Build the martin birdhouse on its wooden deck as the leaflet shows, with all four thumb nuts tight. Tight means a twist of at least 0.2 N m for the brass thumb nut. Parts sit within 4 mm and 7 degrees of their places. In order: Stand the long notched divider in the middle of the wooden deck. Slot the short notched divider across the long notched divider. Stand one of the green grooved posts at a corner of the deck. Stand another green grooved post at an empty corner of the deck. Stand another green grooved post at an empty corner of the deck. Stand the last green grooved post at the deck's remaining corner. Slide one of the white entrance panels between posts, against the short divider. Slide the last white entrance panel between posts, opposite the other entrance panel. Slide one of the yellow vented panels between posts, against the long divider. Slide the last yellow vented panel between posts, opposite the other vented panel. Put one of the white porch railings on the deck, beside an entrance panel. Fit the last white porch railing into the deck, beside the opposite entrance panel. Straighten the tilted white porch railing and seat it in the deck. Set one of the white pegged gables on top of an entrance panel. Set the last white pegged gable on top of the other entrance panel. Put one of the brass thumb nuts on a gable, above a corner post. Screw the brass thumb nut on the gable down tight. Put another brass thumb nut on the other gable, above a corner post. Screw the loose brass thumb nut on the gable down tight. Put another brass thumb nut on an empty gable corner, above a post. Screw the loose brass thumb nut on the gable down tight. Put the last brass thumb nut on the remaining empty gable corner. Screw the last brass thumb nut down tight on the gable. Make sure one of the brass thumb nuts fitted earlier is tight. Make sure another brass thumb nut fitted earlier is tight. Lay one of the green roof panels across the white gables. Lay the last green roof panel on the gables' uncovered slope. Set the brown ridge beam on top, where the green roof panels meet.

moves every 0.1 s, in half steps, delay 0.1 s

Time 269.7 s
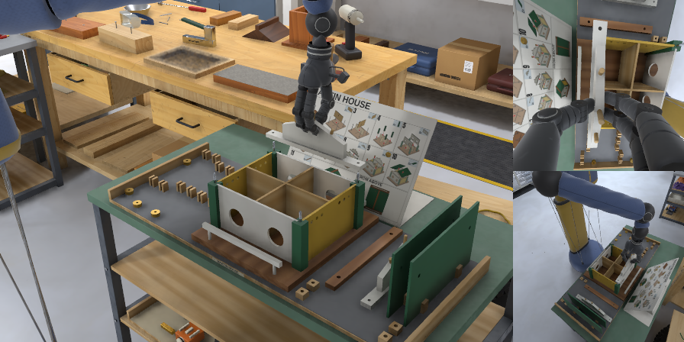C529 R531668625495600494433492426007t500484676i515514677m485514678e509541531

R496502499
hold
hold
hold
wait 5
R497502501497500503500
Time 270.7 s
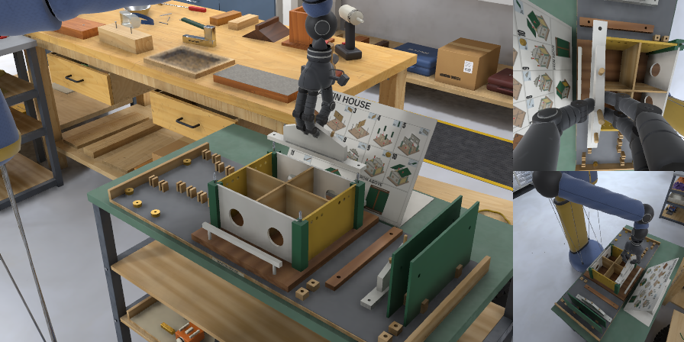C529 R531669625496600494433493426007t500484676i515514677m485514678e510541531

R498508499496498505500
R498510499497498503500
R496510499
R496512501
R496514499
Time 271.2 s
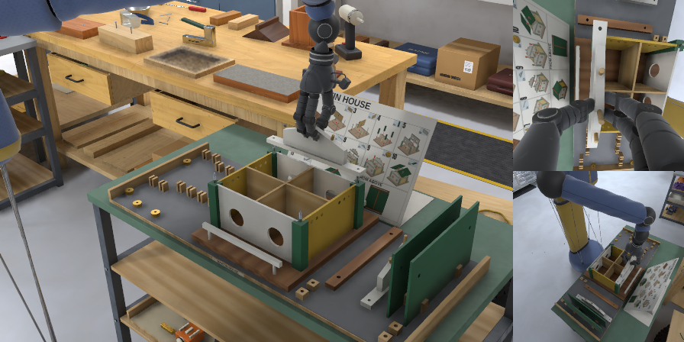C529 R531672625493599492434489426007t500484676i515514677m485514678e509544534

R498516499
R497520501
R496518501
R496512501
R496504501
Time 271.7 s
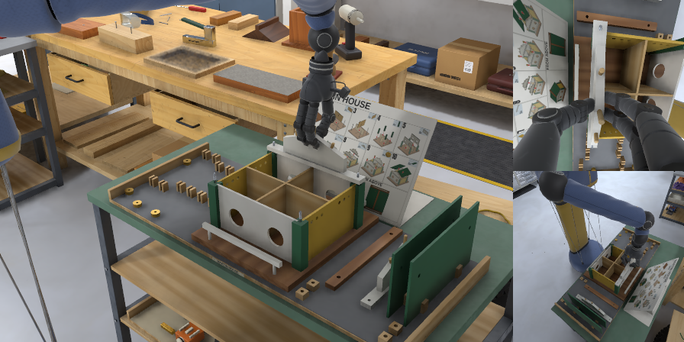C529 R531678625493599492434489426007t500484676i515514677m485514678e509547535

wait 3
Rt500529485m500477490
hold
Rt500515494i500489496m500488496
Rt500501500i500499500m500499500
Rt500499500i500501500m500501500
Rt500498500i500502500m500503500
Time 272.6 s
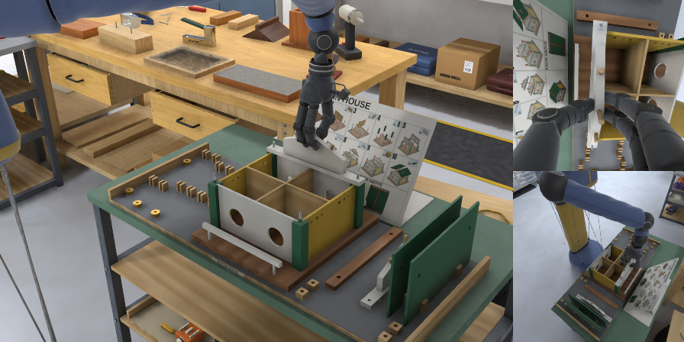C529 R531678625493599492434490426010t500482677i515516678m485515678e509547535

hold
hold
hold
Rt500500499
Rt500496500i500504500m500505500
Rt500495500i500505500
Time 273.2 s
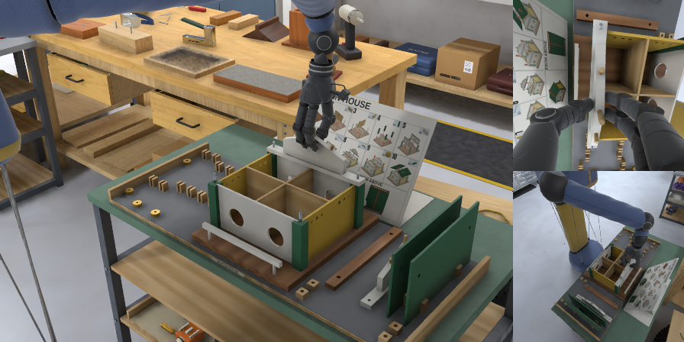C529 R531678625493599492434489426014t500481676i515517678m485518678e509547535

hold
Rt500498500
Rt500498500i500502500m500502500
R497494501
R497480501
R496460499i500501500
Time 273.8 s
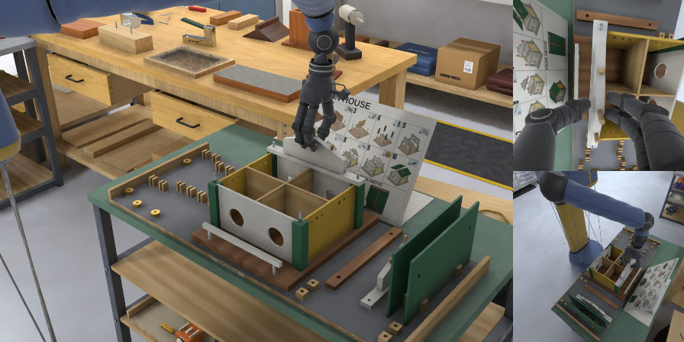C529 R531677625493599492434489426025t500475676i515523678m485523678e509546535

R496438499
R496416499
R507416487499508497500e498460487
R518442466498522493500e503474469
R528472452500530489500e506492453
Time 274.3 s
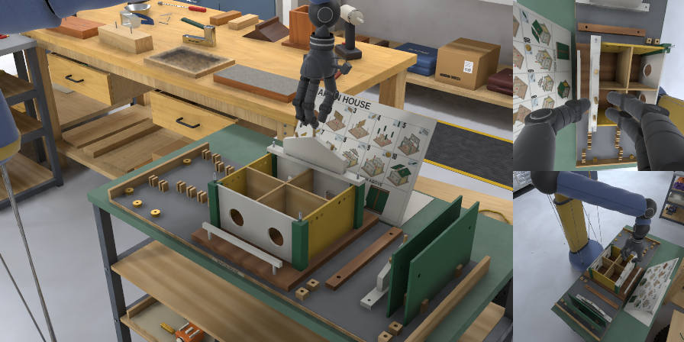C529 R534658620497600493426493434026t500475676i515523678m485523678e510536527

R532494446500534489500e507504451
R535504444500534489500
R532508446500534487500
R530510447500534487500
R530510447500534487500
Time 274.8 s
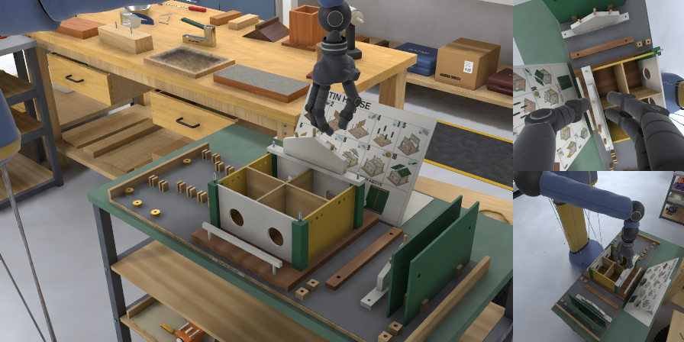C529 R543660606504600493409501458026t500475676i515523678m485523678e511538513

R530512447500534487500
R531516447500534487500e502514465
R531520447500534487500e502516471
R531522447500536487500e502520471
R532524446500536487500t500502500i500499500m500498500e501520473
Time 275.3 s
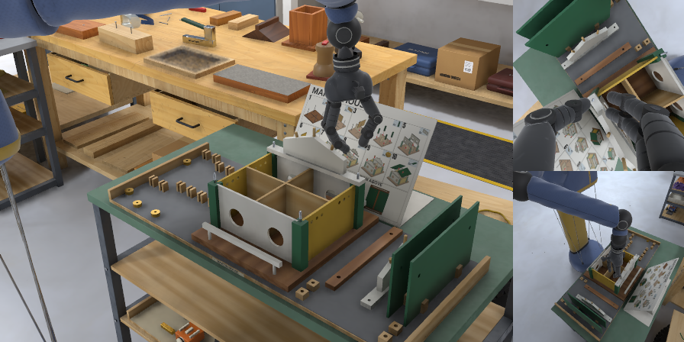C529 R553666591513599491401512491026t500475676i515523678m485523678e512541502

R532526446500534487500t500505499i500497499m500495499
R532524446500534487500t500502500i500499500m500498500
R531522447500534487500t500499500m500501500
R531522447500534487500
R531524447500534487500
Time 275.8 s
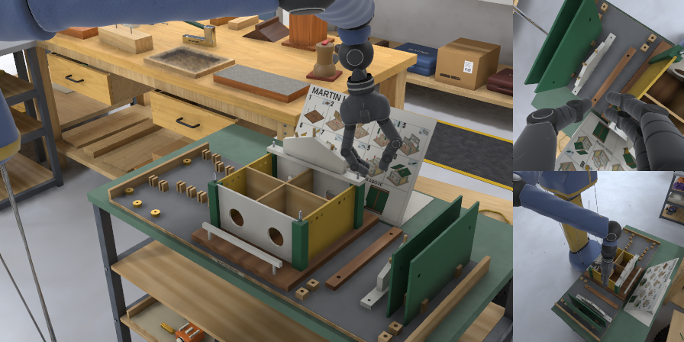C529 R563674576520597486406523524023t500476676i515522678m485522678e512547494

R531524447500534487500
R531524447498534487500e500520494
R531524447498534487500t500501500e499516496
R531524449500534487500m500499500
R529534453500532487500
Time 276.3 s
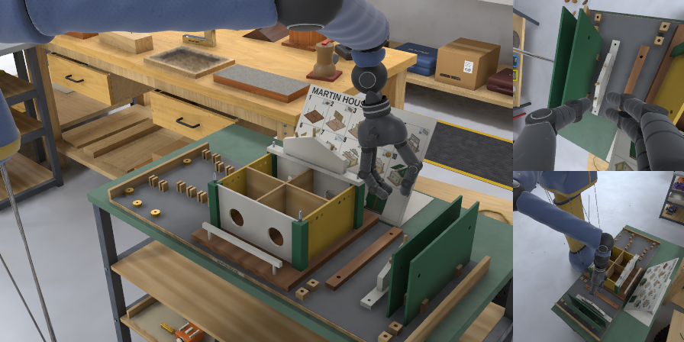C529 R573681562525594479422533553023t500476676i515522678m485523678e512551490

R522552461500526489500
R516560474501516492500
R504558489
R496544499
R496526501
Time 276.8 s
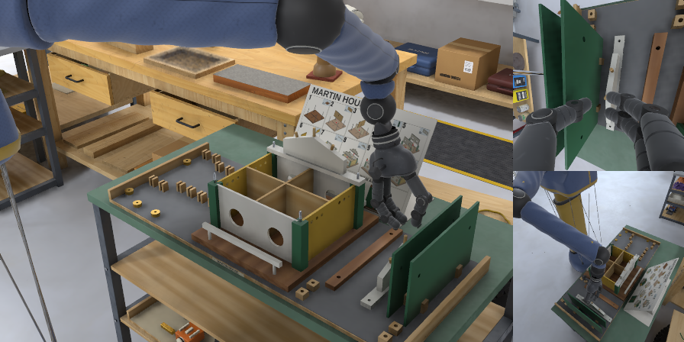C529 R578697556527593476431536563023t500477676i515522678m485522678e512561492

R496512501500500500500
R496504501
Re502502513
hold
hold
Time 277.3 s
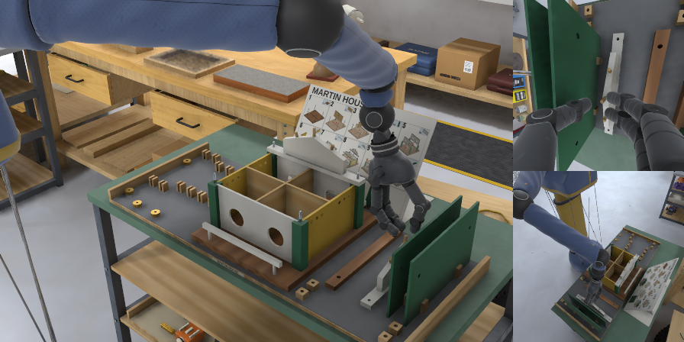C529 R577699556527593476431536563023t500477676i515522678m485522678e512561493

hold
hold
R498506499
R500516500
R497528501
R497538501
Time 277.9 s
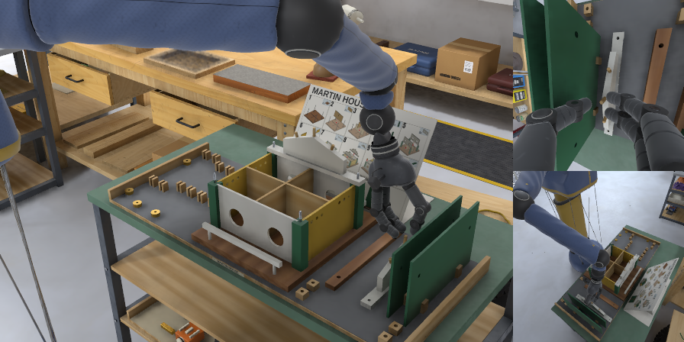C529 R578702556526593476431536563023t500477676i515522678m485522678e512564495

R497544501
R496544501
R498532499
R496520499
hold
